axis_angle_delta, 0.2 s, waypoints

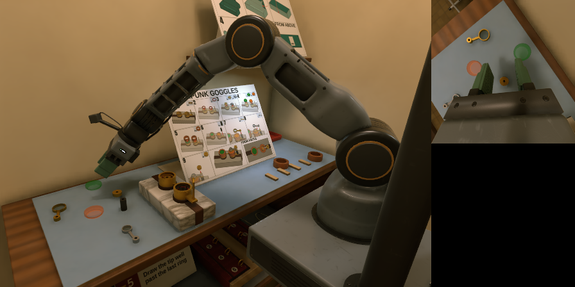R 582 351 949, 30 60 -74, 90 -44 1, 43. Base. Camera -129 553 1291, 71 -60 -36, -64 -77 3

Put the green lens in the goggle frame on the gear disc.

position: 4.5 1.7 -1.3; rotation: 0.89 -0.45 0.00 2.5
base: 0.0 0.0 0.0
